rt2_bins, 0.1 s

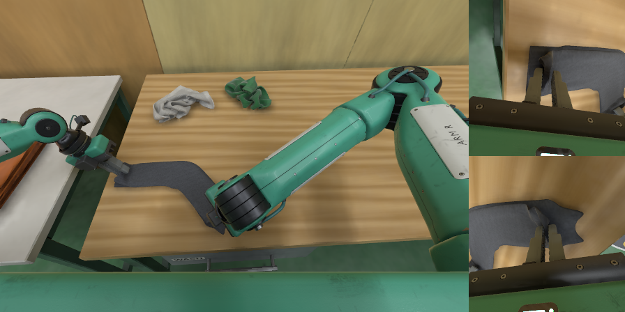R 342 37 828, 31 23 -92, -73 -57 -39, 7. L 470 334 827, 3 -42 -91, 8 -90 42, 15. Base. Head 0 52. Camera 130 2 1335, 61 0 -79, 0 -100 0

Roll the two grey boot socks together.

0 128 127 129 128 128 128 185 128 128 128 128 128 128 184 128 128 128 128 128
